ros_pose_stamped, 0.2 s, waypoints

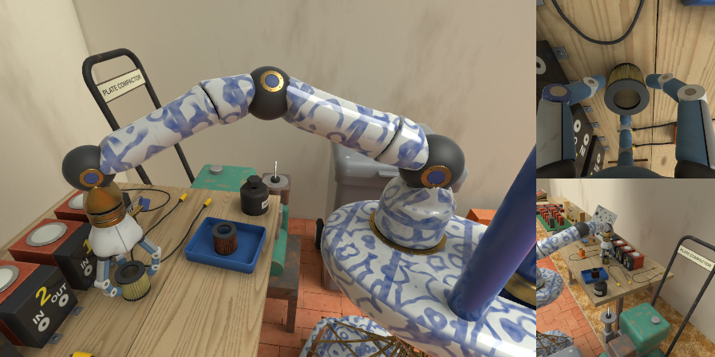R 513 398 52, -1 1 -100, -98 21 1, 62, tips 0 -38 147, 33 19 147, -34 20 147. Base. Camera 68 571 536, 45 -71 -54, -84 -54 1
pose: {position: {x: 0.5135, y: 0.3980, z: 0.0525}, orientation: {x: 0.628, y: -0.778, z: -0.006, w: 0.001}}
gripper: {position: 0.0615}
thumb: {thumb_x: 0.0000, thumb_y: -0.0381, thumb_z: 0.1469}
index: {index_x: 0.0335, index_y: 0.0193, index_z: 0.1469}
middle: {middle_x: -0.0343, middle_y: 0.0198, middle_z: 0.1471}
base: {forward: 0.0000, left: 0.0000, turn_left: 0.000}

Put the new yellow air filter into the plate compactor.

pose: {position: {x: 0.5136, y: 0.3981, z: 0.0372}, orientation: {x: 0.628, y: -0.778, z: -0.007, w: 0.000}}
gripper: {position: 0.0369}
thumb: {thumb_x: 0.0000, thumb_y: -0.0259, thumb_z: 0.1440}
index: {index_x: 0.0184, index_y: 0.0112, index_z: 0.1425}
middle: {middle_x: -0.0199, middle_y: 0.0113, middle_z: 0.1433}
base: {forward: -0.0001, left: -0.0002, turn_left: 0.000}
